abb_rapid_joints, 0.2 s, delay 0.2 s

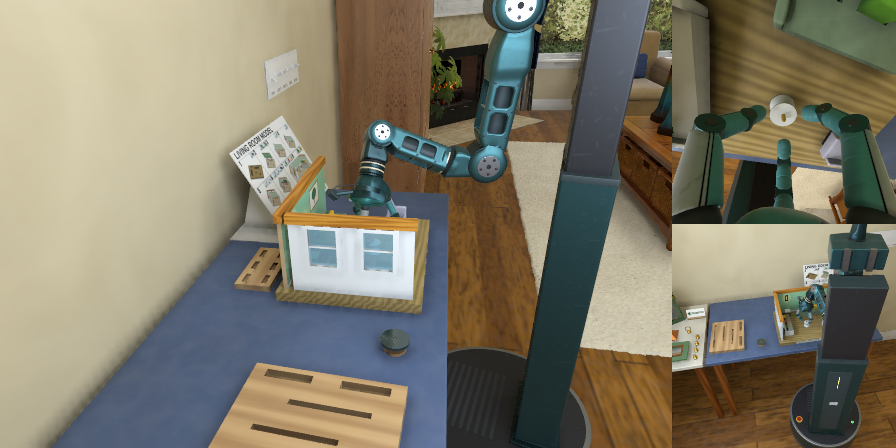R joints -23 -1 114 33 -97 121, 337 162 85, 0 -8 -100, 2 -100 8, 49, tips 0 -33 152, 28 16 153, -28 16 153. Torso joints 738. Base. Camera -61 1133 631, 41 -80 -44, -90 -44 -5
MoveAbsJ [-23.1,-1.4,114.3,32.8,-97.0,120.8], vmax, fine, tool0;
g_MoveTo 48.7;
Set_thumb [0.0,-32.8,152.5];
Set_index [28.0,16.2,152.5];
Set_middle [-28.4,16.4,152.8];
Set_torso [738.1];
Set_base [0.0,0.0,0.0];

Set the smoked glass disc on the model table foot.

MoveAbsJ [-23.2,-0.8,115.9,32.8,-98.9,122.2], vmax, fine, tool0;
g_MoveTo 48.4;
Set_thumb [0.0,-32.9,152.4];
Set_index [27.4,16.1,152.7];
Set_middle [-28.4,16.6,152.7];
Set_base [0.2,0.0,0.0];
